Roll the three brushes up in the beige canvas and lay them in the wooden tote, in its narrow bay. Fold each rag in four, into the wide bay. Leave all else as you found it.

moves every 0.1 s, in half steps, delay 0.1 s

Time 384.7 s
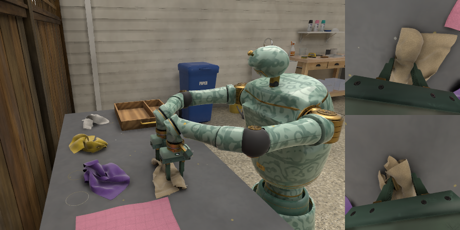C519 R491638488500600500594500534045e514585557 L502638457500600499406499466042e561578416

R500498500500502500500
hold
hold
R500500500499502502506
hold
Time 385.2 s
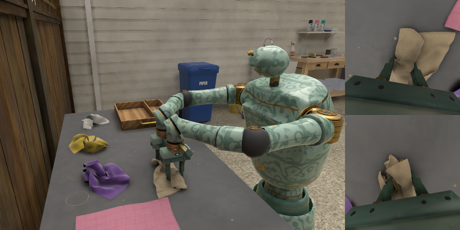C519 R491638488500600500594500533045e514585557 L502638457500600499406499466043e561578416

hold
R501498498500500500506
hold
hold
R500498500
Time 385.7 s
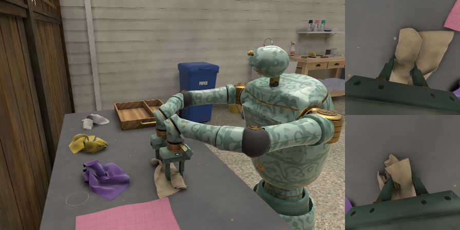C519 R491638488501600500594499534045e514585557 L501638456499600499406499465043e561578416

hold
hold
hold
hold
hold
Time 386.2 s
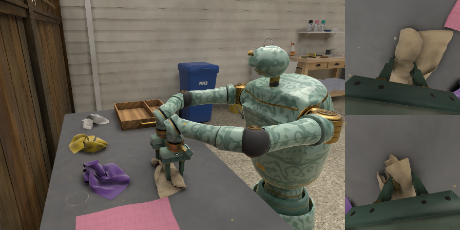C519 R491638488501600500594499534045e514585557 L502638457499600499406499465043e561578416

hold
hold
hold
hold
hold
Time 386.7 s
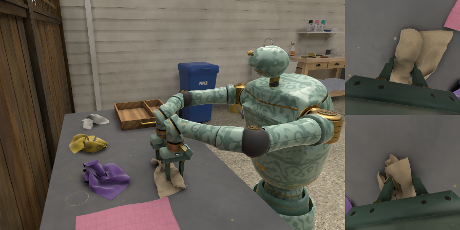C519 R491638488500600500594500534045e514585557 L502638457499600499406499465042e561578416

hold
hold
hold
hold
hold
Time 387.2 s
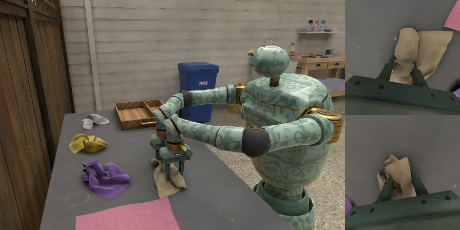C519 R491638488500600500594499534045e514585557 L502638457499600499406499465042e561578416

hold
hold
hold
hold
R502498501500500500500 L502498501500500500500
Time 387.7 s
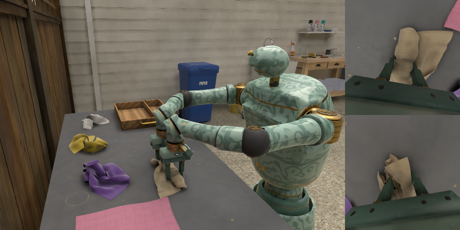C519 R491638488500600500594500534045e514585557 L502638457500600499406499466042e561578416

hold
hold
hold
hold
R500498500500502500506 L505500504503504499500
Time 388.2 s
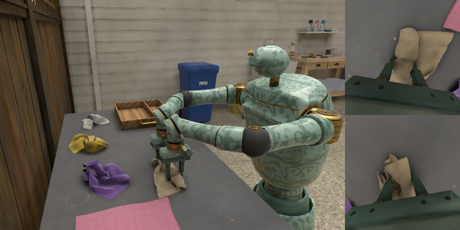C519 R491638489501600500594499535045e514585557 L501638456499600499406498465042e561578416

R499498497499504502510 L506500507503504497510
R501498498499504502509 L506498507503504497500
R501496498499504502519 L504498506501504496514
L502498501
L502498501500502500500
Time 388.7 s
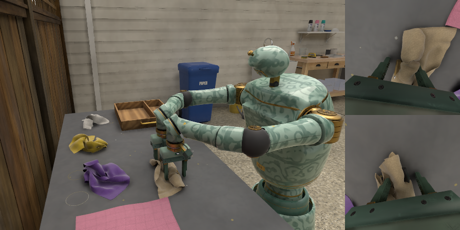C519 R491638488500600500595500532064e514585557 L502638457501600500405501467062e561578416

hold
hold
R500498500
hold
hold
R502494501 L502494501
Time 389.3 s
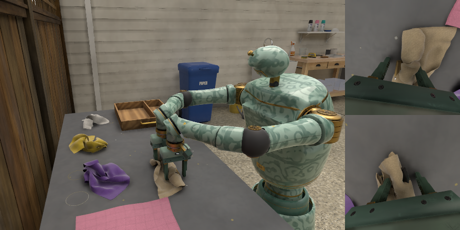C519 R491638488500600500595500532064e514585557 L502638457501600500405501468062e561578416

R502490501 L502490501
R502484501 L501484498
R502478501 L501476498
R502472501 L501470498
R501468503500498500500 L500468500500498500500
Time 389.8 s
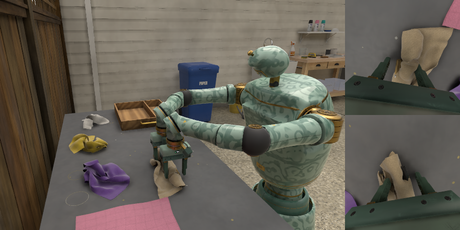C519 R491635488500600500595500532064e514583557 L502635457501600500405501468062e561577416

R500468504 L503466499499498502500
R500468511500500500497 L506466496
R502470522499500502497 L513468488499500504500
R504470536498500506500 L519470484498500506496
R504472546497500507500 L526472478497500507500
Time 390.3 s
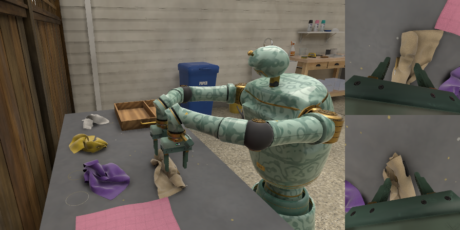C519 R491626492498600499594502533061e514577562 L504626455498600500406498467061e564571412

R505472555497500507495 L530474477497500507500
R503474559497500507500 L531474473497500507500
R502474563496500509497 L532474472496500509496
R503474561498500510500 L531474473496500509500
R505474562499500508500 L533474474497500507496
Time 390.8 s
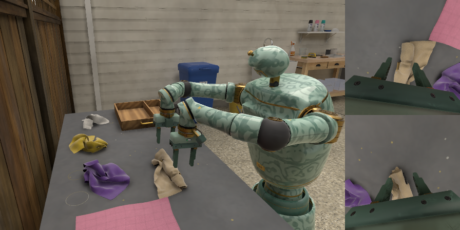C519 R491620505491600496594510533053e515575576 L510620450491600497406490468054e570567403

R503476555497500507500 L528476476497500507500
R503480548498500506500 L526480478498500506500
R502486535500500504500 L519486484499500504500
R501490520501500503497 L512490490499500502500
R501494509
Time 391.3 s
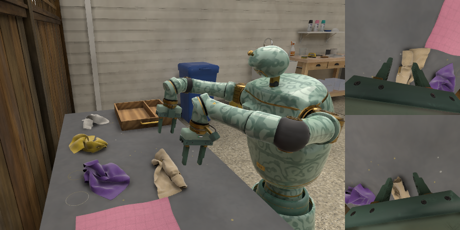C519 R491615518484599494593517532053e519573590 L517615444484599495407483468050e577563396

hold
hold
hold
hold
hold
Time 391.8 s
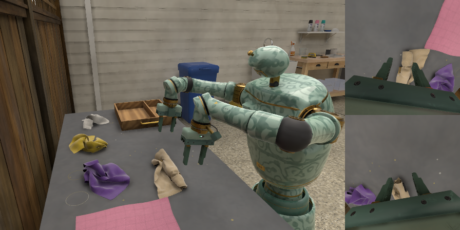C519 R491614519484599495593517532050e519573591 L518614443484599495407483468050e577563395

hold
hold
hold
hold
hold
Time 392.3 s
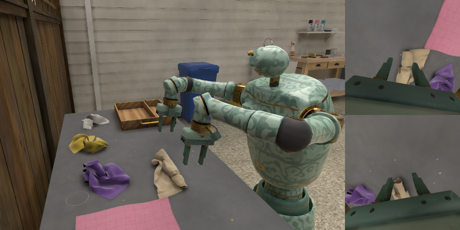C519 R491614519484599495593517532050e519573591 L518614443484599495407483468050e577563395

hold
hold
hold
hold
hold
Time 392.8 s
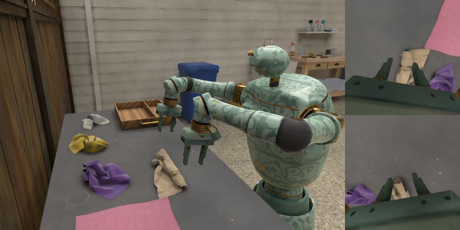C519 R491614519484599495593517532050e519573591 L518614443484599495407483468050e577563395

hold
R501500498 L498500499500496500500
R500500496 L494500498500490500497
R499502491501500498500 L488502493502482501500
R499504485 L482502491504474500497
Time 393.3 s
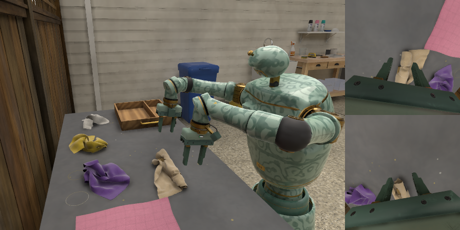C519 R491614518484599495593517532050e519573590 L517614443484599494408483465047e577563396

R497506480501500496500 L478504490505468498500
R495506479500500496500 L475504488505464498497
R497504480500500496500 L473506488505462498500
R497504480501500496497 L473506488505462498500
R498506478 L473504488504460500500
